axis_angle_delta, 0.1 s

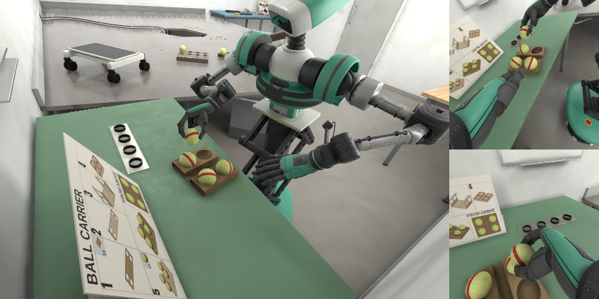R 505 -79 131, 49 43 -76, 67 -75 1, 48, tips 15 18 124, 23 79 125, 6 81 125, -10 43 56, -22 42 51. L 394 271 113, -26 -14 -96, -62 78 6, 29, tips 55 -104 74, 27 -144 96, 4 -153 102, -18 -145 98, -39 -123 85. Base. Camera 954 477 613, -60 -52 -60, -71 70 10

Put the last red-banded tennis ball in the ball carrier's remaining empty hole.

right position: -3.5 2.0 -1.8; rotation: -0.18 0.43 0.88 3.4; gripper: 3.3; thumb: 0.1 1.5 -0.3; index: 0.0 -0.6 -0.1; middle: 0.1 -0.8 -0.2; ring: 0.0 0.0 0.0; little: 0.0 0.0 0.0
left position: 0.0 0.0 0.0; gripper: 2.9; thumb: 0.0 0.0 0.0; index: 0.1 0.0 -0.1; middle: 0.0 0.0 0.0; ring: 0.0 0.0 0.0; little: 0.0 0.0 0.0
base: 0.0 0.0 0.0
